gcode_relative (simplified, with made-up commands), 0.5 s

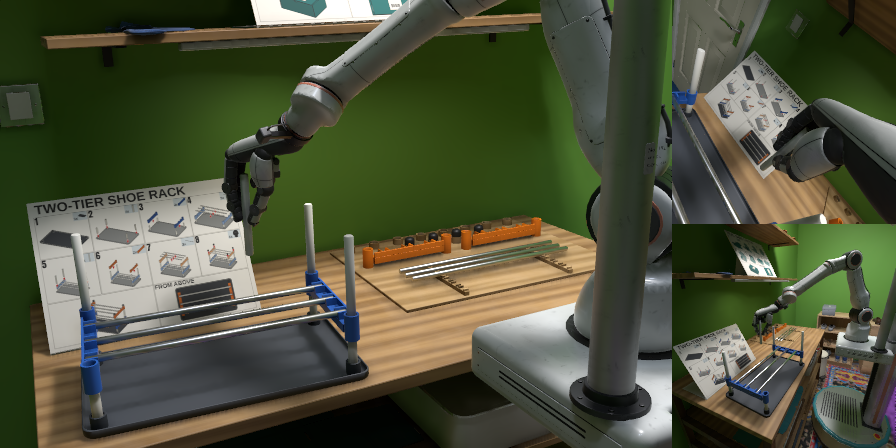R 641 372 245, 18 9 -98, 89 41 20, 6, tips 22 53 176, 34 81 178, 9 79 178, -14 61 79, -31 60 72. Base. Camera -592 727 602, 88 -38 -29, -41 -91 -4

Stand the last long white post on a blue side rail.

G91 G1 X-68.8 Y101.6 Z-3.0 A0.3 B-0.1 C6.6 S0.0
M100 (thumb) 0.6 0.9 -0.8
